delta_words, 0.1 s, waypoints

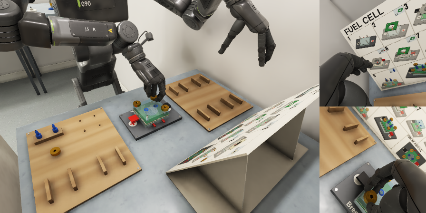R -10 387 528, 1 100 1, 81 0 -59, 15, tips 8 32 123, 25 60 125, 7 65 126, -10 40 62, -21 40 56. L 242 211 490, -1 100 0, -81 0 59, 96, tips 15 12 123, 21 -106 124, 4 -106 125, -13 -107 122, -28 -105 102. Base. Camera 446, 2 64 77, 100 -3 0

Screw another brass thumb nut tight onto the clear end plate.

R left 1 near 2 cw 28 close 15t512522492i497489496m499484493r500500499l500500499 L right 0t500500500i500500500m500500501r500501500l500500500 B500500499
